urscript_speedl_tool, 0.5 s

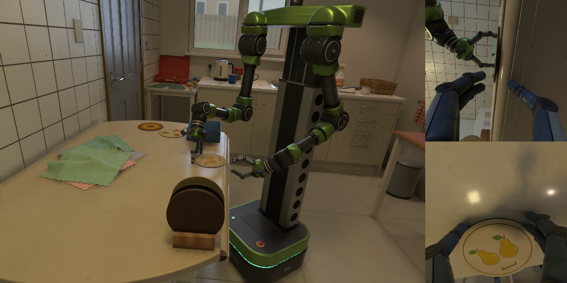R -49 551 1203, 1 100 1, 20 -1 98, 102, tips 0 -60 145, 12 58 146, -12 59 146. L 145 566 1141, -99 0 15, 0 100 -1, 37, tips 0 28 145, 12 -26 147, -12 -26 146. Base. Camera 1342, 2 36 93, 100 -6 0

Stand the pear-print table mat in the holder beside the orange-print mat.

speedl(in_tool([-0.043, -0.030, 0.000, 0.00, 0.01, -0.12]), a=5) # right
rq_move(51) # right
set_thumb([0.000, 0.002, 0.002]) # right
set_index([0.000, 0.000, 0.000]) # right
set_middle([0.000, 0.000, 0.000]) # right
speedl(in_tool([0.000, 0.001, 0.001, 0.00, 0.00, 0.00]), a=5) # left
rq_move(180) # left
set_thumb([0.000, 0.000, 0.000]) # left
set_index([0.000, 0.000, 0.000]) # left
set_middle([0.000, 0.000, 0.000]) # left
set_base([0.000, 0.000, 0.000])
